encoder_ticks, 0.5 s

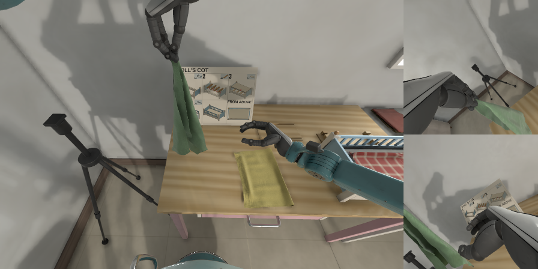R joints 33 61 -58 109 30 9 111, 472 -142 1030, 9 99 -14, 100 -9 0, 37, tips 16 21 124, 21 73 125, 4 73 126. L joints 137 -12 -127 51 123 -116 132, 488 59 1274, 1 0 -100, 0 -100 0, 0, tips 16 -48 124, 23 -55 127, 5 -44 123. Torso joints 366. Base. Head 0 49. Camera 127 0 1420, 66 0 -75, 0 -100 0
2419,2745,1391,3287,2389,2148,3311,37,16,21,124,21,73,125,4,73,126,3610,1908,608,2628,3449,734,3555,0,16,-48,124,23,-55,127,5,-44,123,366,0,0,2048,2048,2601

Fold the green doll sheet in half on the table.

2133,2493,1705,3407,2302,1893,3166,25,15,27,124,21,65,125,4,66,125,3609,1907,608,2626,3449,733,3555,0,20,-84,104,19,-27,113,5,-36,117,366,0,0,2048,2047,2601
